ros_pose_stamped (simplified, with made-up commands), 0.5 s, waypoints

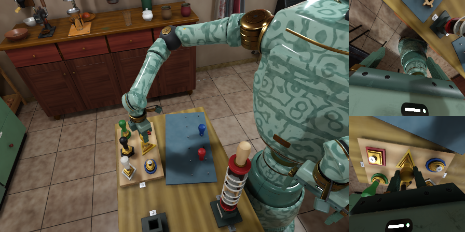R 449 -430 101, 0 0 -100, 8 100 0, 34. L 282 157 220, 4 0 -100, 0 -100 0, 110. Base. Camera 687 140 810, -42 -58 -70, -78 63 -6
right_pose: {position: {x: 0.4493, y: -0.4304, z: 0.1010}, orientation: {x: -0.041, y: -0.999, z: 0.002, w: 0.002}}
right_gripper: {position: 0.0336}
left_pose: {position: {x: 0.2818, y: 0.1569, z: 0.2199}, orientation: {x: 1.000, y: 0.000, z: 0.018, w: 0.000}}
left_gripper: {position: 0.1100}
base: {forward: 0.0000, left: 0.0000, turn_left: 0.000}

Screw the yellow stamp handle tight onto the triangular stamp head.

right_pose: {position: {x: 0.4489, y: -0.4304, z: 0.0999}, orientation: {x: -0.103, y: -0.995, z: 0.001, w: 0.002}}
right_gripper: {position: 0.0236}
left_pose: {position: {x: 0.2813, y: 0.1570, z: 0.2208}, orientation: {x: 1.000, y: 0.000, z: 0.021, w: -0.003}}
base: {forward: 0.0003, left: -0.0002, turn_left: 0.001}
